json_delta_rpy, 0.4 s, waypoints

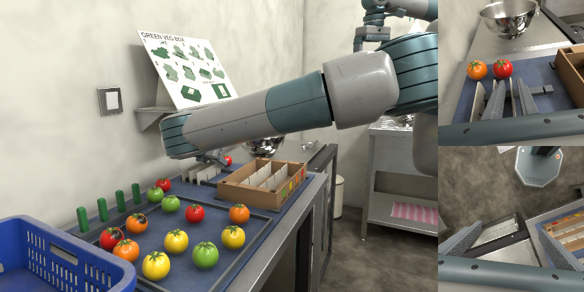R 490 -255 380, 0 0 -100, 0 100 0, 128. L 815 204 51, 43 -71 -56, -86 -51 0, 26. Base. Camera -190 709 405, 87 -43 -24, -45 -89 -5

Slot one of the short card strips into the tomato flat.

{"right": {"position": {"x": -0.1, "y": -0.1, "z": 0.0}}, "left": {"position": {"x": -0.2, "y": 0.3, "z": -0.3}, "grip": 0.00}, "base": {"forward": 0.1, "left": -0.1, "turn_left": 0.0}}
